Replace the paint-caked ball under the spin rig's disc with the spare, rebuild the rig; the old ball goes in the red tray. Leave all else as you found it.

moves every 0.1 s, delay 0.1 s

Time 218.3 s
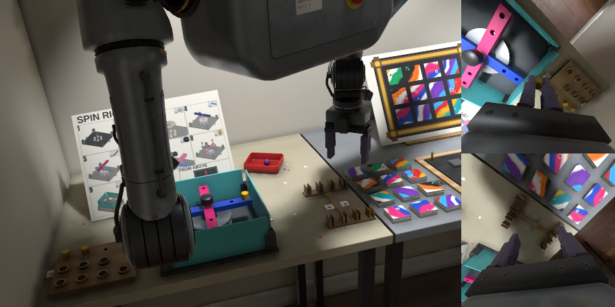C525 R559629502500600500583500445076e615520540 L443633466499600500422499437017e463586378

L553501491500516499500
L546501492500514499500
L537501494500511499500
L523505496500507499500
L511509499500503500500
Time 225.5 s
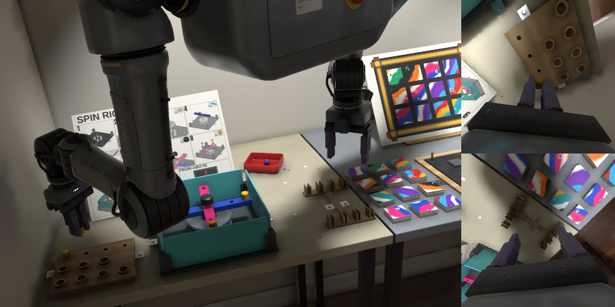C525 R559629502500600500583500445076e615520540 L395640470499600500451500413017e458589405

L530480515500508499500
L541491521499511500500
L547498524499513500500
L550500525500513499500
L551500526501514499500
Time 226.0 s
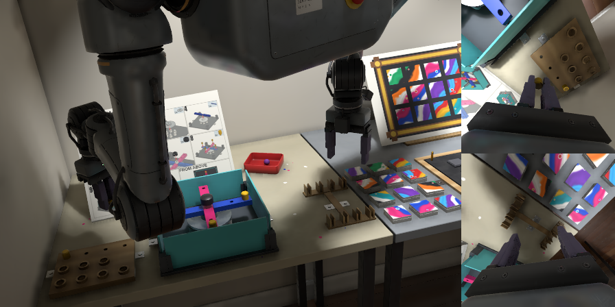C525 R559629502500600500583500445076e615520540 L414633481499600499436499423017e457589402

L551500526501514500500
L550500525500514500500
L550500525500514499500
L550500526500513499500
L550500526501513499500
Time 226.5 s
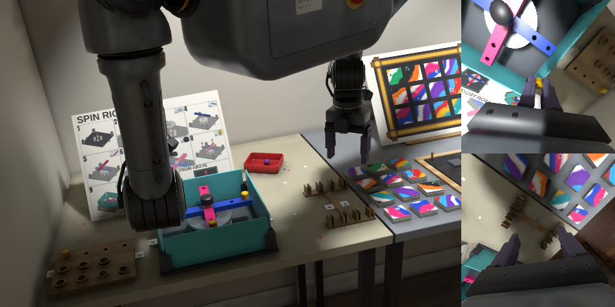C525 R559629502500600500583500445076e615520540 L442633496500600500418499443017e458589407

L548500525501513499500
L542499522500512500500
L534500517500510500500
L521505510500506499500
L510510504
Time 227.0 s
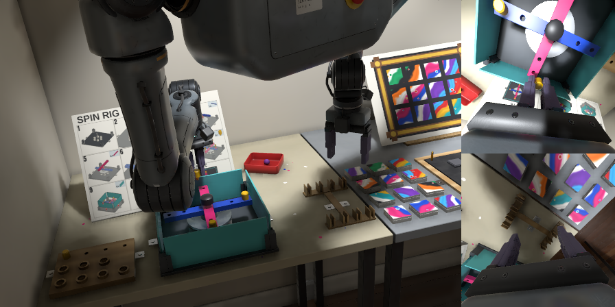C525 R559629502500600500583500445076e615520540 L464633508500600500408500462017e461588418

L503507502500501500500
hold
hold
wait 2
L500502500
L500505500
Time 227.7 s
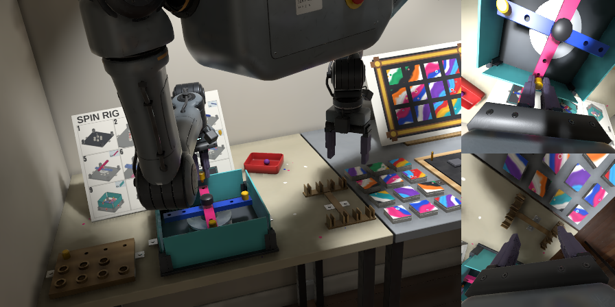C525 R559629502500600500583500445076e615520540 L465635509500600500407500463017e462588419

L500506499
L500505499
L500505500
L500506500
L500505500
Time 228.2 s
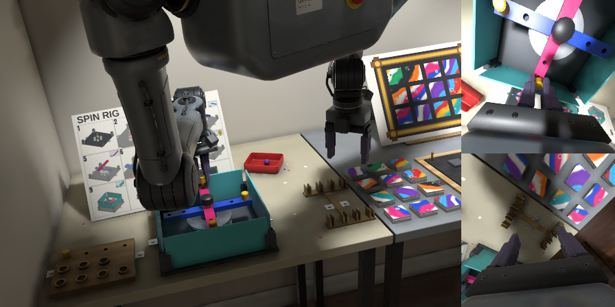C525 R559629502500600500583500445076e615520540 L465638509500600500407500463017e462588419

L500505500
L500505500
L500505500
L500506500
L500505500500500500514
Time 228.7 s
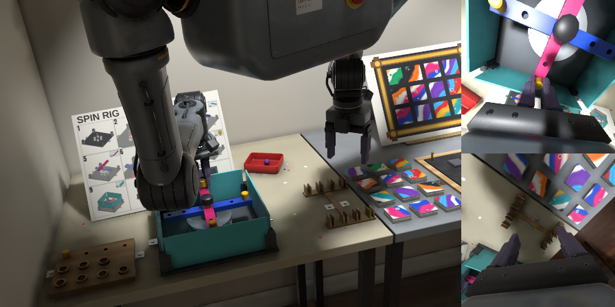C525 R559629502500600500583500445076e615520540 L465641509500600500407500463017e462588419

L500503500
hold
hold
hold
hold
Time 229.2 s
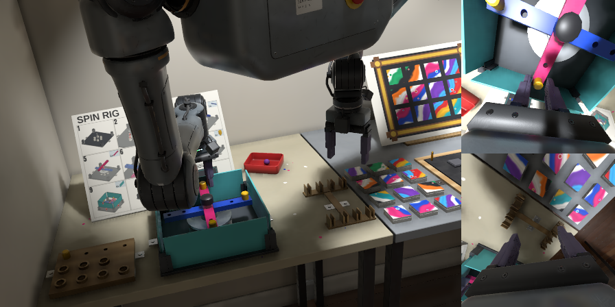C525 R559629502500600500583500445076e615520540 L465643509500600500407500463031e462588419

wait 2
L500490500
L498481499501499500500
L489482495501495500500
L479490490500491500500
L467496485499486500500
